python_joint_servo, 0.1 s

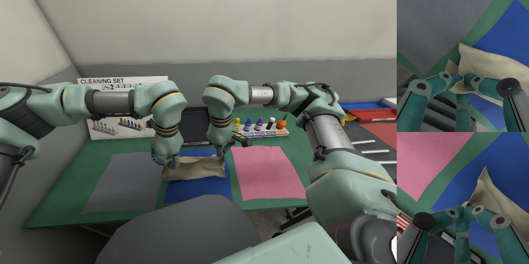R joints 92 42 -80 129 -131 135 130, 375 -202 114, -1 -14 -99, 5 99 -14, 0, tips 0 -6 147, 4 5 146, -5 2 147. L joints 101 9 -91 110 -118 116 29, 385 -3 115, 2 14 -99, 84 -53 -6, 1, tips 0 9 145, 6 -4 144, -8 -4 144. Torso joints 265. Base. Head -17 43. Camera 105 -26 506, 70 -22 -69, -30 -96 0
right.servo_j([1.610, 0.735, -1.396, 2.246, -2.295, 2.351, 2.271])
right.gripper.move(0.000)
right.move_thumb(0.000, -0.006, 0.147)
right.move_index(0.004, 0.005, 0.146)
right.move_middle(-0.005, 0.002, 0.147)
left.servo_j([1.767, 0.159, -1.591, 1.922, -2.056, 2.029, 0.511])
left.gripper.move(0.001)
left.move_thumb(0.000, 0.009, 0.145)
left.move_index(0.006, -0.004, 0.144)
left.move_middle(-0.008, -0.004, 0.144)
torso.move(0.265)
base.move(0.000, 0.000, 0.000)
head.move(-0.300, 0.750)

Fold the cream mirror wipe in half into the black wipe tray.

right.servo_j([1.650, 0.738, -1.404, 2.213, -2.283, 2.356, 2.219])
right.gripper.move(0.038)
right.move_thumb(0.000, 0.021, 0.128)
right.move_index(-0.026, -0.014, 0.118)
right.move_middle(0.027, -0.016, 0.118)
left.servo_j([1.792, 0.156, -1.581, 1.887, -2.038, 2.041, 0.490])
left.gripper.move(0.000)
left.move_thumb(0.000, 0.001, 0.140)
left.move_index(-0.004, 0.003, 0.138)
left.move_middle(0.001, 0.001, 0.138)
head.move(-0.302, 0.750)
